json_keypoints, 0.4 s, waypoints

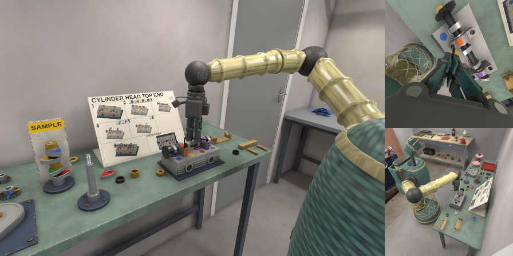R 626 -40 154, 0 0 -100, 59 -81 0, 3. Base. Camera 90 432 456, 71 -61 -35, -64 -77 5
{"arm": {"points": [626.3, -40.3, 274.3, 619.3, -30.6, 154.3, 633.1, -49.6, 154.3]}, "base": [0.0, 0.0, 0.000]}

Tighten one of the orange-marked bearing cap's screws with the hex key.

{"arm": {"points": [625.3, -40.5, 272.6, 619.4, -32.3, 152.7, 631.2, -48.5, 152.6]}}
